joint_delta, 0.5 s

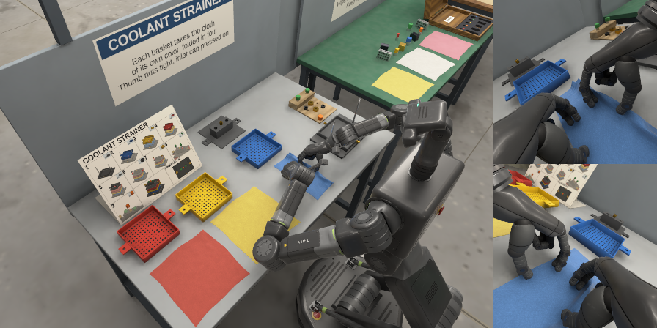R joints 63 48 -74 125 44 -60 65, 418 -62 19, -5 29 -95, 94 35 5, 40, tips 15 20 124, 23 74 125, 6 74 126, -10 40 66, -21 39 60. L joints 53 36 -63 123 39 -71 60, 417 16 20, -6 -29 -95, -94 35 -5, 41, tips 15 -19 124, 24 -75 125, 7 -75 125, -10 -40 66, -21 -40 59. Torso joints 270. Base. Camera -73 859 1188, 45 -48 -75, -73 -68 0

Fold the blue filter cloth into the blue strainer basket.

R493499498496491505500497t501507499i500497500m500496499r500500500l500500499 L494499497496492506499496t500492498i500504499m500504499r500500500l501500499 B500500500
